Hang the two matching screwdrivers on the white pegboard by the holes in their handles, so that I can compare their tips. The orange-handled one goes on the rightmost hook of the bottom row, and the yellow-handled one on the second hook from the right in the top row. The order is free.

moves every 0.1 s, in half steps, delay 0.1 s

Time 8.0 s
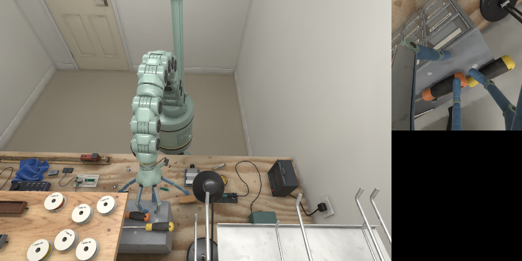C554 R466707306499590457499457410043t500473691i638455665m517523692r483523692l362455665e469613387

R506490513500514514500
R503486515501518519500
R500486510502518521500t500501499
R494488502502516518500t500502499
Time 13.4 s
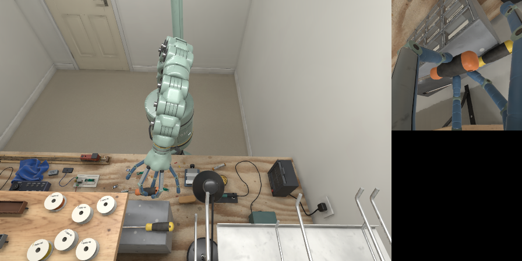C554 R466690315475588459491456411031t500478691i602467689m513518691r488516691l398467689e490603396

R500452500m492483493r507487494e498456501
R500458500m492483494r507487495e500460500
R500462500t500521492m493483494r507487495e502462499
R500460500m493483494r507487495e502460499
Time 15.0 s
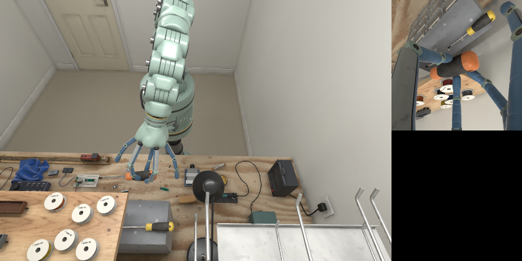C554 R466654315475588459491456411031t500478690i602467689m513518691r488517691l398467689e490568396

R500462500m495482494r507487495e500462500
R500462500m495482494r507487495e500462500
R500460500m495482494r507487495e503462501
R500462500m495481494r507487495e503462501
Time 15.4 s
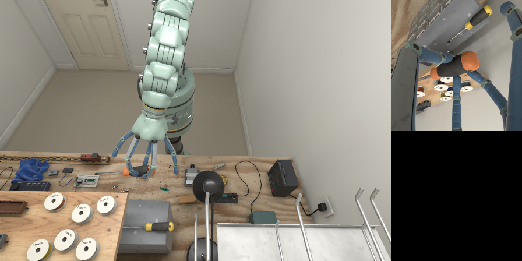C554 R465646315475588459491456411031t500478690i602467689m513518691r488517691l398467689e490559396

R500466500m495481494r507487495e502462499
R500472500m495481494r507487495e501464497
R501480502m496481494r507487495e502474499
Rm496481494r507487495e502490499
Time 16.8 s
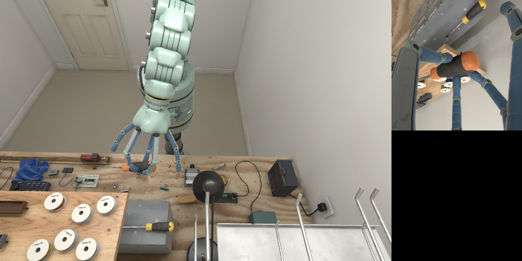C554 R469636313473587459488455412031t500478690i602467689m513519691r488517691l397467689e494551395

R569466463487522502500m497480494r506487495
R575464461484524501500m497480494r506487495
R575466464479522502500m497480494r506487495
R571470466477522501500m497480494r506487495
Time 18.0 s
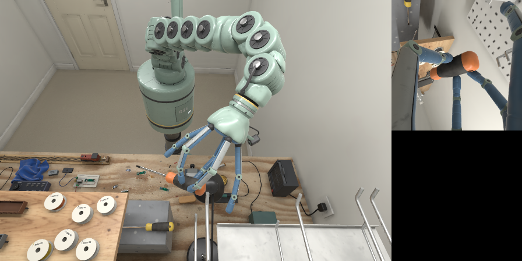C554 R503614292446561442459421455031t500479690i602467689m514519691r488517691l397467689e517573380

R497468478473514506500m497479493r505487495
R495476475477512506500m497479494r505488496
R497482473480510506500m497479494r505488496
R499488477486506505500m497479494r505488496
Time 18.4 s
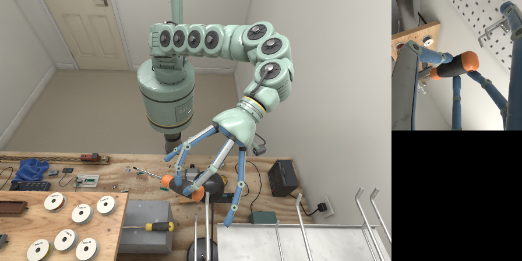C554 R501606287437547438458413476031t500479690i602467689m514519691r488517691l397467689e522577378

R498496479492504503500m497479493r505487495
R498498482m497479493r505488495
R498502489m497479493r505488495e506500494
R501502494m497479493r504488495e503496501
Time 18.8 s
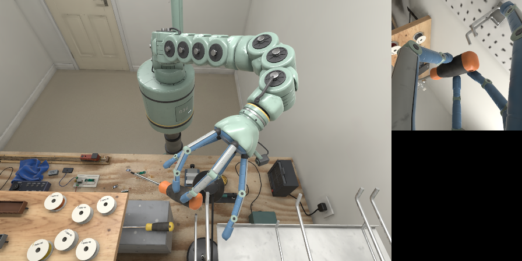C554 R500604282434542438458411483031t500479690i602467689m514519691r488517691l397467689e525582374

Rm497479494r504488496e501496502
Rm497479493r504488496
Rm497479493r504488496
Rm497479493r504488496
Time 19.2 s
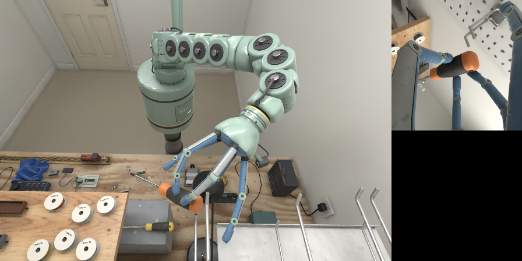C554 R500605281434542437459410483031t500479690i602467689m514519691r488517691l397467689e526581374

R500500500m497479493r504488496
R501502497498500501500m497479493r504488496e505494504
R502504496m497479493r504488496e508490504
R505504497499500503500m497479493r504488496e509496503
R503506493m497479493r504488496
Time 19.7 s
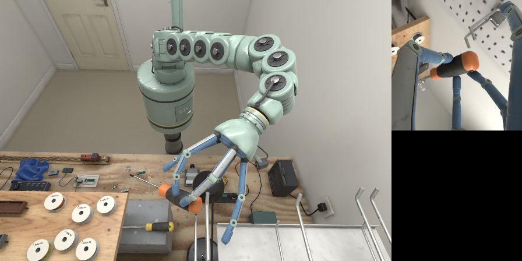C554 R500605281434541437459410484031t500479690i602467689m514519691r488517691l397467689e527580374

R503508493498498501500m498478493r504488496
R503506493m498478493r504488496
R499506496m498478493r504488496
R501506494m498478493r504488496
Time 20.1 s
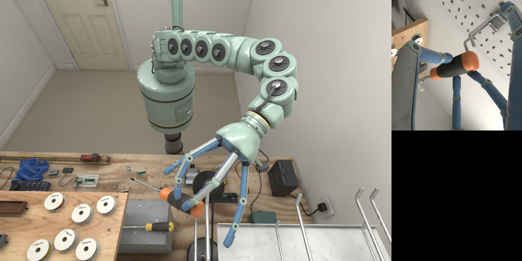C554 R501607279434540436460409485031t500479690i602467689m514519691r488517691l397467689e527581374

R498508494m498478493r504488496
R499506496m498478493r504489496
R499506498m498478493r503489496
Rm498478493r503489496
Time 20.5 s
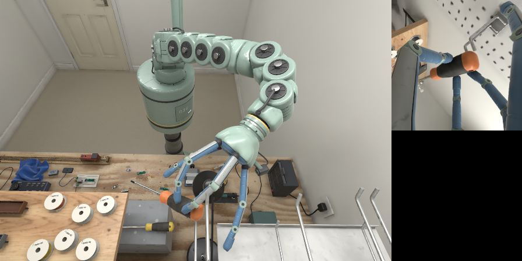C554 R501608278434540436460410485031t500479690i602467689m514519691r488517691l397467689e527582373

Rm498478493r503489496
Rm498478493r503489496
Rm498478493r503489497
Rm498478493r503489497
R502502499m498478493r503489497
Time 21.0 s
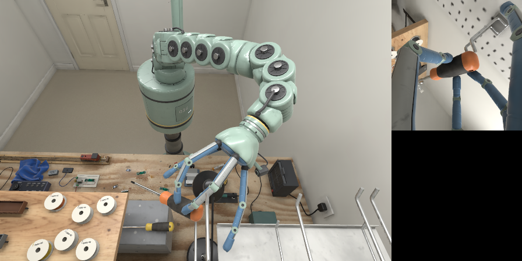C554 R501608278434540436460410485031t500479690i602467689m514519691r488517691l397467689e527582373

R501504497m498478493r503489496
R499506496m498478493r503489496
R499508496501500502500m498478493r503489496
R499508496503500501500m498478493r503489497
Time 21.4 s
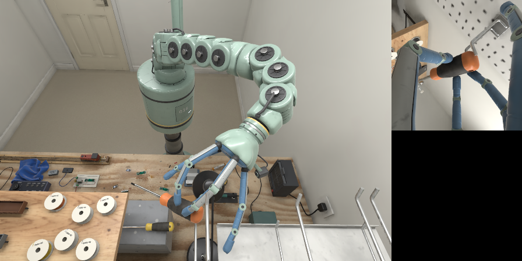C554 R501609277434540437460410484031t500479690i602467689m514519691r488517691l397467689e527583372

R501508494m498478493r503489497
R501506494m498477493r503489497
R501504497498500501500m498477493r503489496
R501504497496500501500m498477493r503489496
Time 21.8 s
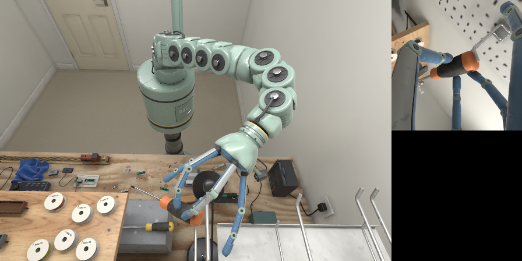C554 R501611276434541437460410483031t500479690i602467689m514519691r488517691l397467689e528585370

R501506497493500500500m498477493r503489496
Rm498477493r503489497
R498504501497500499500m498477493r503489497
R500502500m498477493r503489497
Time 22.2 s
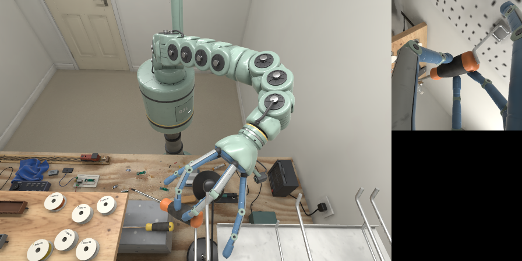C554 R501612276434538436460409487031t500479690i602467689m514519691r488517691l397467689e527586371

Rm497477492r503489496
Rm497477492r503489496
Rm497477492r503489496
R500502500t501517493m496481494r503491497
Rt500507498m499492498r501496499
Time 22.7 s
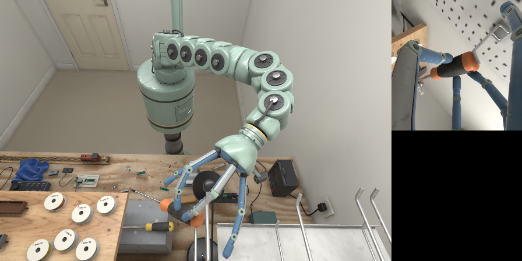C554 R501612276434538435460409488031t500479690i602467689m514519691r488517691l397467689e527586371

Rt500499500m500501500r500501500
Rt500499500r499501500
Rt500498500m501501500r499502500
Rt500498500m501501500r498502500
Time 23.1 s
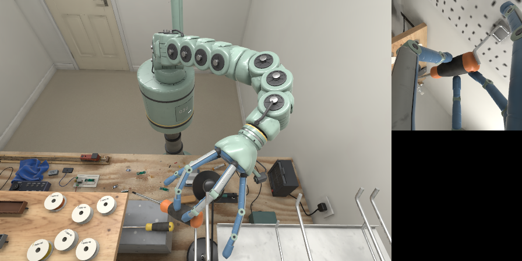C554 R501613276434538435460409487035t500477690i602467689m515521692r487518691l397467689e527586371

Rt500496500i502499499m502503500r497504500l498499499
Rt500492501i518494490m503505500r495507500l482494490
Rt500492501i524492486l476492486
Rt500494501i523492485l477492485
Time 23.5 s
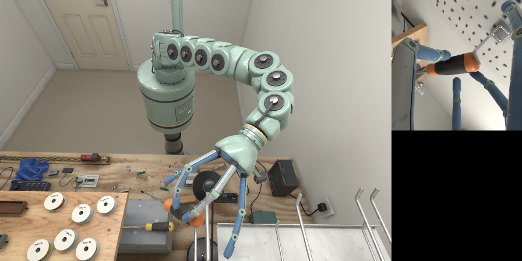C554 R501613276434538435460409487045t500472691i608465687m517524692r484523691l392465687e527586371

Ri517495487l483495487
R501498502i511496491l489496491
R502496503t500501500i507498494l493498494
R507496507i503499497l497499497
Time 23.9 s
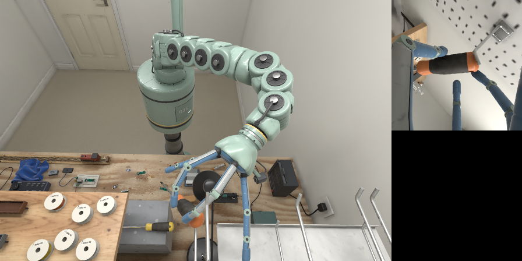C554 R501612276434538435460409487054t500465692i635456669m519526692r481526691l365456669e527586371

R511494512
R517490518
R519488521t500503499i501500499
R523488523500500500500
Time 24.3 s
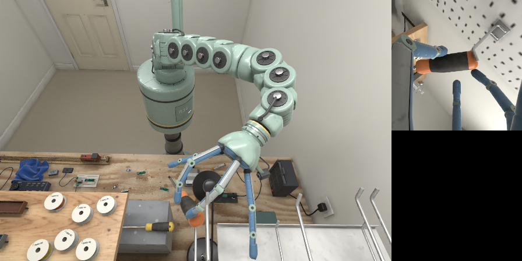C554 R504611278434538435460409487054t500465692i638455666m519526692r481526691l362455666e529585373

R524486525498498501500
R522488522
R516490516t500501500
R512496507
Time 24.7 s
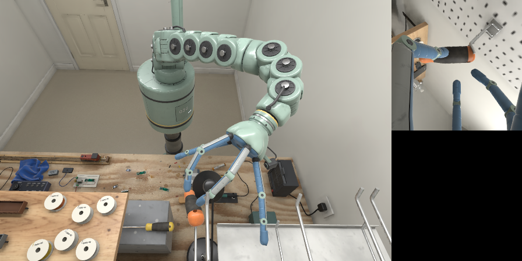C554 R508608283434537434461409488052t500468691i638455665m519526692r481526691l362455666e531583377

hold
hold
R498500501
hold
R500500500500498500500m499498500r501499500
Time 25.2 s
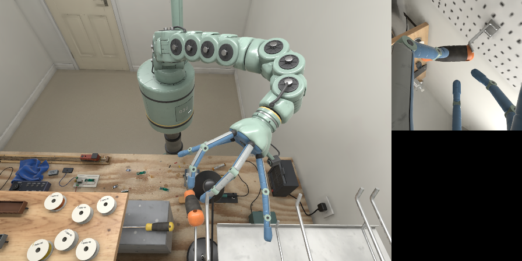C554 R510608284434537434461409488052t500468691i638455665m519526692r481526691l362455666e532583378

R497496507502496499500t500501500m498498499
R490492517506496498500t500507498i497501503m495493498r504494498l503501503
R481486532512494499500t500503500i500500501m499498500r502498500l499500500
R471488543516492502500t500504499i499500501m497496499r503496499l500500501
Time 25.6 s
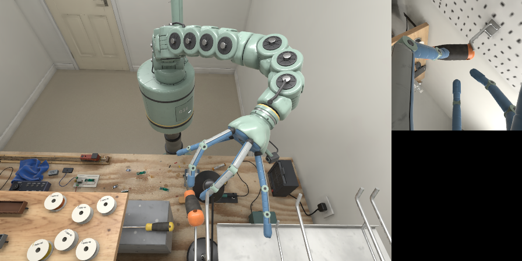C554 R509607286436538433461409485046t500471691i638455666m517523691r483524691l363455666e530579381

R464490553520488501500t500497502i501500499m501502501r499501501l498499498
R455500559526486499500t500499501i501500499e476432572
R448518552529484497500
R444538542528484495500l496499496
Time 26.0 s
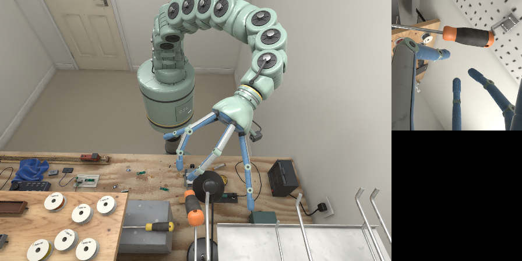C554 R502606296442547434464412469044t500471691i638455666m516522691r484522691l364456668e527564396

R446558534530482494500
R445568525529482493500
R443578519529482493500
R442580518527482494500
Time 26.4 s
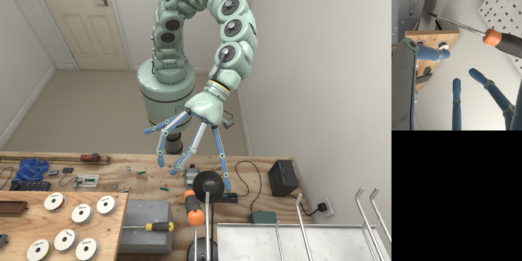C554 R490618304453562437467422447044t500472691i638455665m517523691r483523691l364456668e517555403

R443580519527482494500
R445580518526480492500
R442580515526480492500
R442580515526480492500
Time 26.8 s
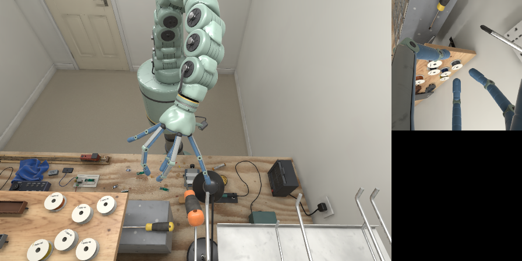C554 R478636308465575445473435429044t500472691i638455665m517523691r483523691l364456668e503553398

R452582511524480493500
R461582502522480493500
R473584492516482492500
R483584482509482492500
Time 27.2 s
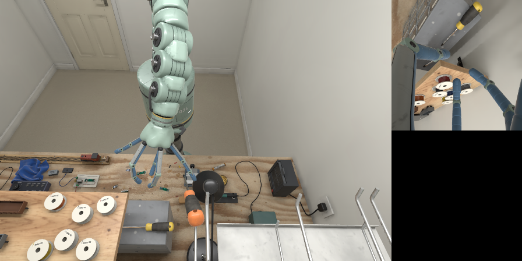C554 R469655311476586455482451415044t500472691i638455665m517523691r483523691l364456668e485556389

R498586472504480492500
R510588464502478492500
R514588459499480491500
R515584458499480491500
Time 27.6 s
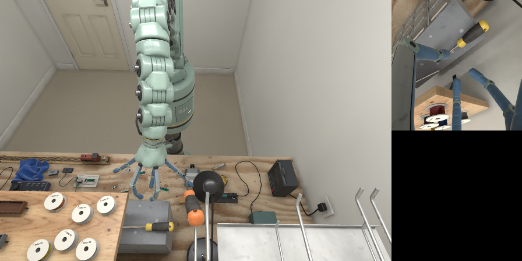C554 R468675306488590458492457410044t500472691i638455665m517523691r483523691l364456668e475567377

R515574466499482491500
R513562469497486492500
R512546478497490495500
R509528484496492498500
